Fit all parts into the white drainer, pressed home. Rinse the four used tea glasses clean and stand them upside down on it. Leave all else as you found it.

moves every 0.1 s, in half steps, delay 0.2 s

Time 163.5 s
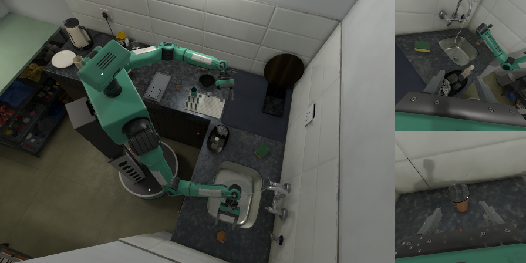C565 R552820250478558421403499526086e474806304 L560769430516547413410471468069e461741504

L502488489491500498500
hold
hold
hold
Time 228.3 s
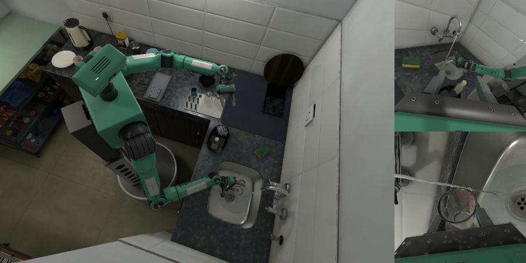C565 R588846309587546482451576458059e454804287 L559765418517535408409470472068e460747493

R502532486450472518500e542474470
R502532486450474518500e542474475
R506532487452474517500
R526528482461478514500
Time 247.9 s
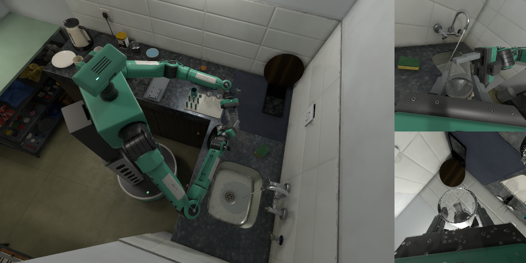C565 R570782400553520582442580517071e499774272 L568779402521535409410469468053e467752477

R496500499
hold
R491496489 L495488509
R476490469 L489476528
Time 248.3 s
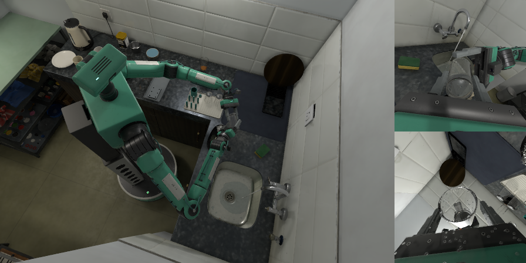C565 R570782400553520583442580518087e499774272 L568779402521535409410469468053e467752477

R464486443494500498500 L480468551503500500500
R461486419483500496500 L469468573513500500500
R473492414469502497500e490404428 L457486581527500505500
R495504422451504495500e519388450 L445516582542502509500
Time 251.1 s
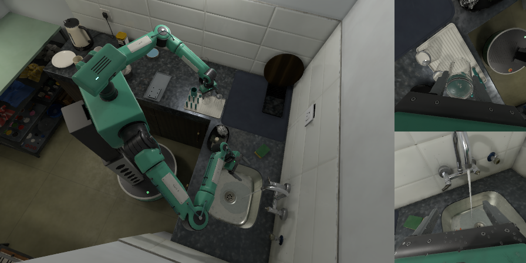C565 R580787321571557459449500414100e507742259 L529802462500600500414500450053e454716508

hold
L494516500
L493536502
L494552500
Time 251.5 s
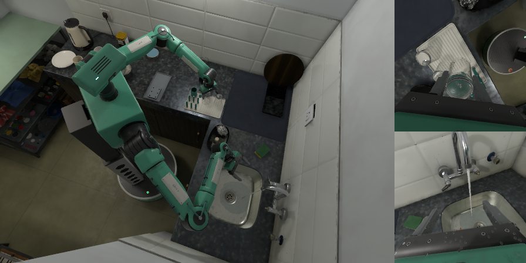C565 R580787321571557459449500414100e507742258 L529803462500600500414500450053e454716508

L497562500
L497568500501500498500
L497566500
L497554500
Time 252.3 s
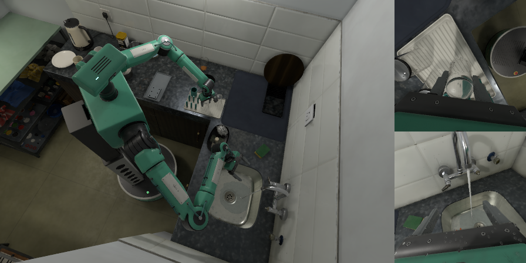C565 R580787321571557459449500414100e507742258 L529827462500600500414500449053e456730505

hold
hold
hold
hold
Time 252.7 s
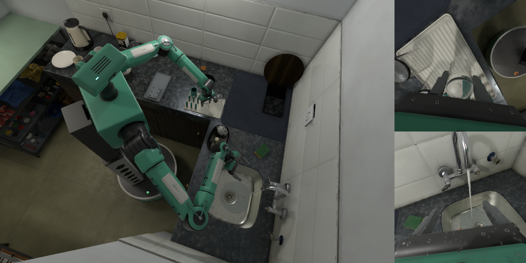C565 R580787321571557459449500414100e507742258 L529827462500600500414500450053e456731504

hold
L497500500
L497504500
L497506500
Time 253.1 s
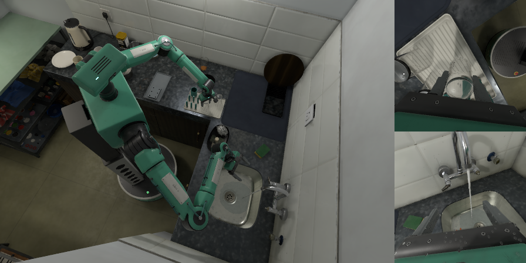C565 R580787321571557459449500414100e507742258 L529827462500600500414500450053e456731504

L496508502
L496508502
L497508500
L497508500
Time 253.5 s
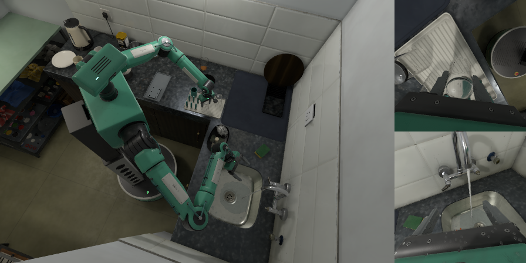C565 R580787321571557459449500414100e507742258 L529829462500600500414500450053e456732504

L497512500
L496496502
hold
L499498502
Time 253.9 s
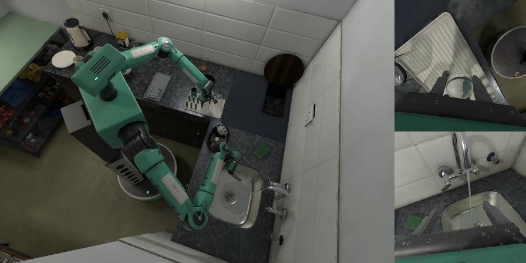C565 R580786321571557459449500414100e507742258 L529830462501600501414501449052e457733503

hold
hold
hold
L497498500500500500516
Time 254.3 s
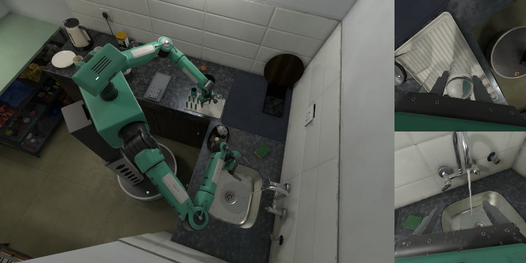C565 R580787321571557459449500414100e507742258 L529830462500600500414500449052e457733504

hold
hold
hold
L497486500
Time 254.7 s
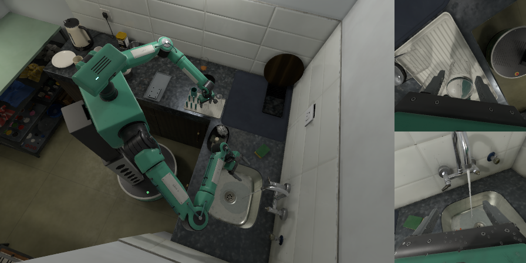C565 R580787321571557459449500414100e507742258 L529830462500600500414500450068e457733504

L496462502
L497434500
L498410499497500500500
L505400488489500498500
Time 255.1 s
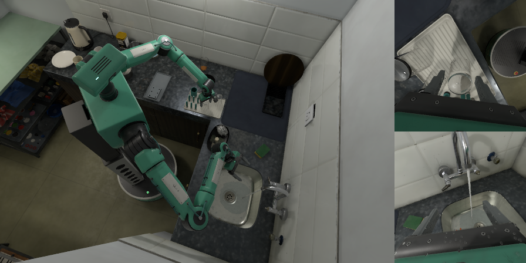C565 R580787321571557459449500414100e507742258 L529825462500600500414500449068e456730505

L519404469475502495500
L533414449461502493500
L545424436450500491500
L551428428443500490500
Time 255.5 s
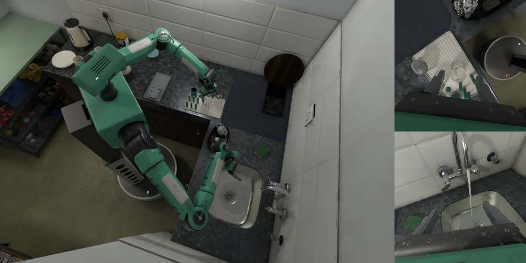C565 R580787321571557459449500414100e507742258 L532804457503599487413496450068e454722509

L552426426439502488500
L550426427441502486500
L548424428441500489500
L548422428441500489500
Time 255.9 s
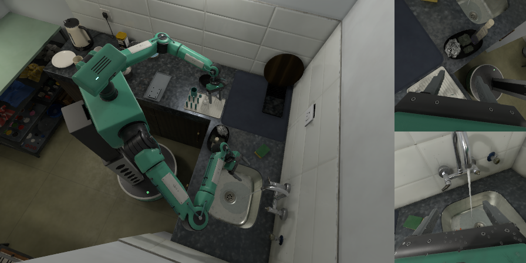C565 R580787321571557459449500414100e507742258 L544788441510584447412482456068e453729508

L548422428441500489500
L543428437447500489500
L536440449455500491500
L521460466468500494500
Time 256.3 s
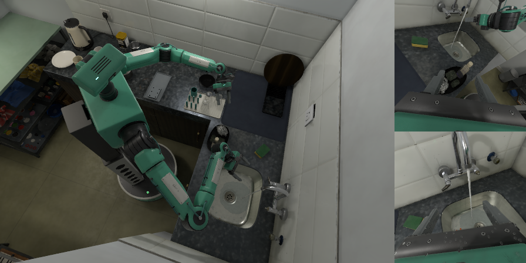C565 R580787321571557459449500414100e507742258 L555771425515552416410472466068e457740500

L506482484
hold
L496496502
L496498502
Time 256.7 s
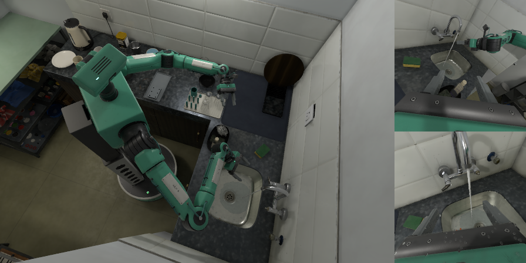C565 R580787321571557459449500414100e507742258 L560764419517535408409469472068e460746493

hold
hold
hold
B500501503
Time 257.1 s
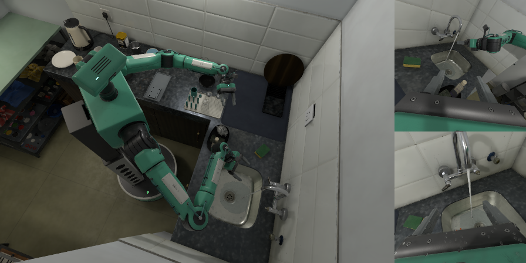C565 R580787321571557459449500414100e507742258 L560764419517535408409470472068e460746493

B499503509
B499505518
L493496505498500499500 B498508528
B498511537
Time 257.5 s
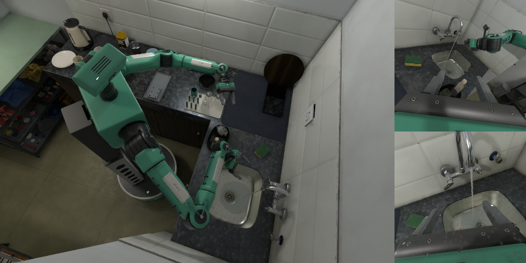C565 R581787325571557460451500413100e508742260 L559764422518535408410469470068e458746494

L496498505 B497514545
L496498502 B497516552
B496518559
B495519564
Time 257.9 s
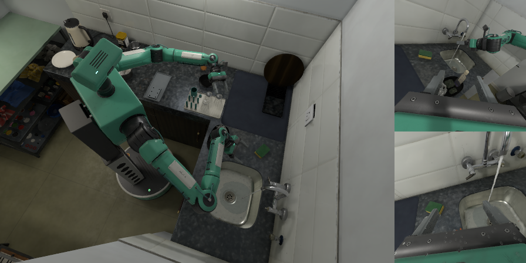C565 R582787352576557469462500407100e517742276 L548764446530535411414470459068e442747504

B494520570
B494522575
B494523578
B494523579
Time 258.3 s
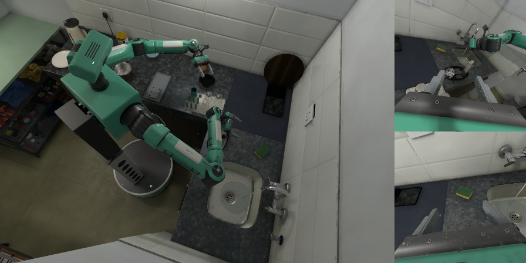C565 R577787396581557485482500402100e528742307 L525764481547535419424470443068e410747516

B494523579
B494524581
B494523578
B495523577
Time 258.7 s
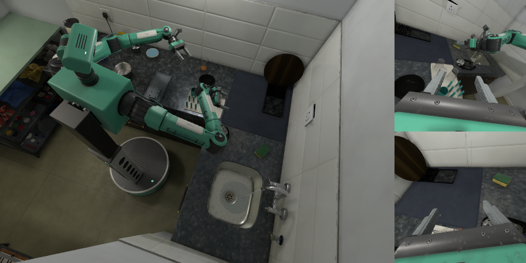C565 R559787446582557505506500400100e533742348 L488764516565535433440470426068e368747522

B495522573
B495520567
B495518563
B496516556
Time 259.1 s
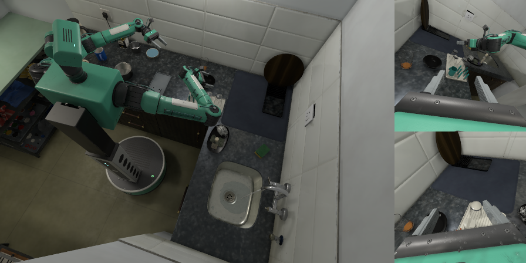C565 R531787489579557524529500404100e528742387 L445764540579535450459470414068e328747518

B497515549
B498513540
B498510533
B498507525
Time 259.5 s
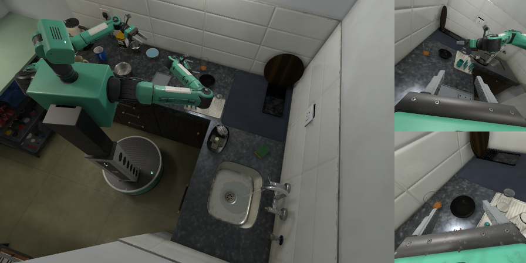C565 R506787514574557536544500410100e519742415 L413764551586535463473470408068e299747509

B499504515
hold
hold
hold
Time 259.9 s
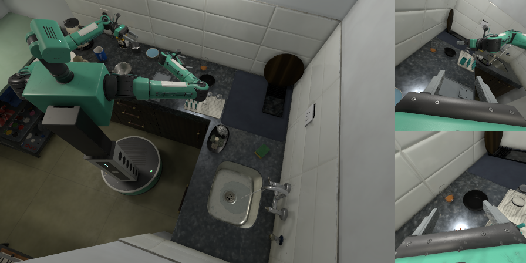C565 R495786523571557541550500413100e513742428 L399764553589535469479470407068e286747503

hold
hold
R507512519500498500486
R522530542500496500500
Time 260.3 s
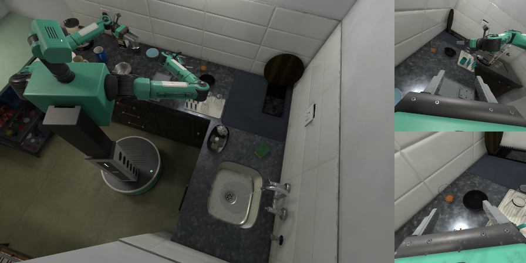C565 R495787523571557541550500413100e513742428 L400764553588535469479470407068e286747503

R532544561500496500500
R536552575500494500500
R537556579501492498500
R538556575501492498500
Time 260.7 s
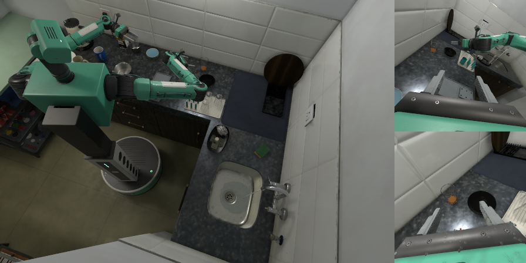C565 R501795534570558543552500415086e511747431 L400764553588535469479470407068e286747503

R538564569
R536570562500496500500
R527566542
R520556520503498500500
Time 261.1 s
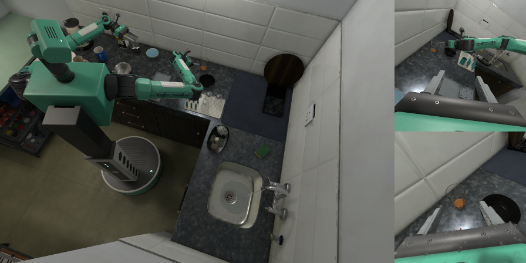C565 R510810550568558545556499417086e505756439 L400764553588535469479470407068e286747503

R509532505
hold
hold
hold
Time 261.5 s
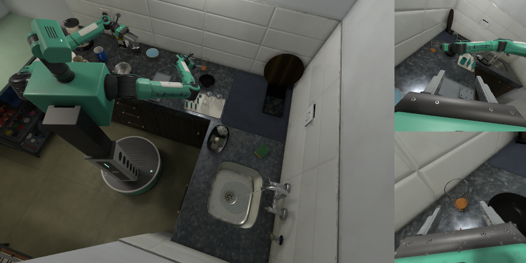C565 R514820555568557547557500418086e501762443 L400764553588535469479470407068e286747503

hold
L500498497
R498496499
hold
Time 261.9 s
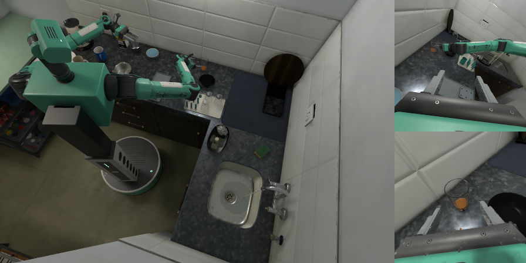C565 R513820555568557547557500418086e501762443 L400764553588535469479470407068e286747503

hold
hold
R498496499
hold
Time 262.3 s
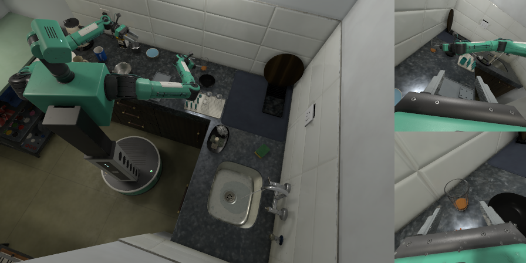C565 R513819555568557547557500418086e501762443 L400764553588535469479470407068e286747503

hold
hold
hold
hold
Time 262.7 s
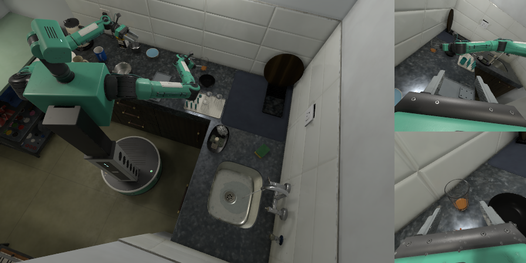C565 R514819555568557547557500418086e501762443 L400764553588535469479470407068e286747503

hold
hold
R515510513500500500503
R535526530
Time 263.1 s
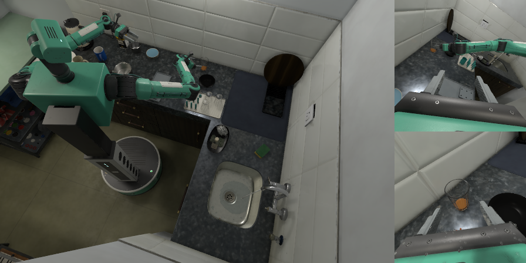C565 R514819555567557547557500418086e501762443 L400764553588535469479470407068e286747503

R546534539
R548536539
R545534533
R540530527
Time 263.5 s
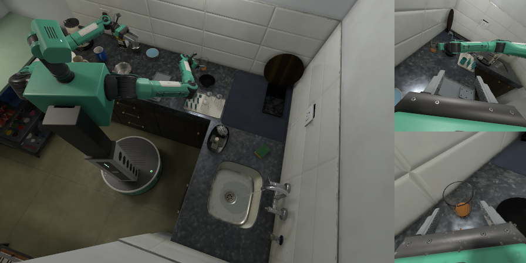C565 R522826562567557546557500418089e497765447 L400764554588535469479470407068e286747503

R533526523
R527522518
R516510509
hold
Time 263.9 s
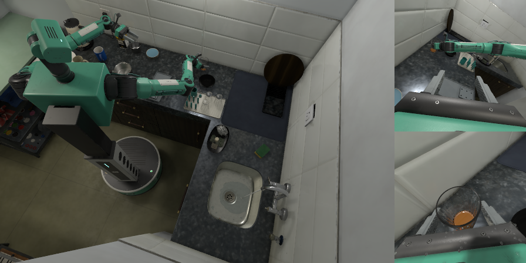C565 R531833569567557547557500418089e491768455 L400764553588535469479470407068e286747503

hold
R498496496500500500460
R497496497500500500460
R498496499500500500460
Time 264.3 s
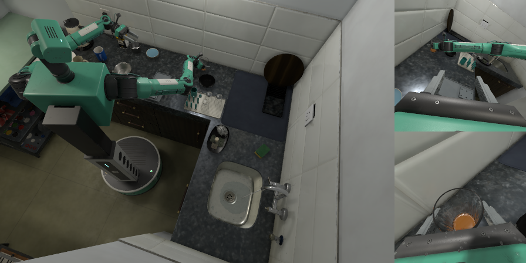C565 R532834570567557547557500418089e489768457 L400764553588535469479470407068e286747503

R498498499500500500460 L497498497
R497496497500500500490
R497496497500500500490
R500492497500500500490
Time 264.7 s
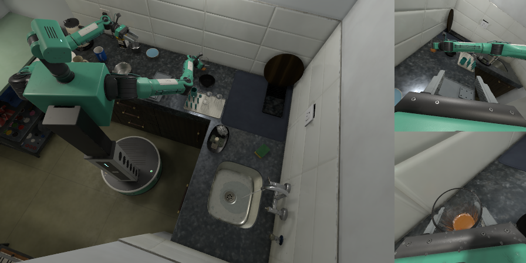C565 R532835570567557547557500418067e489768457 L400764553588535469479470407068e286747503

R500470497
R495440496
R488414492
R482398484
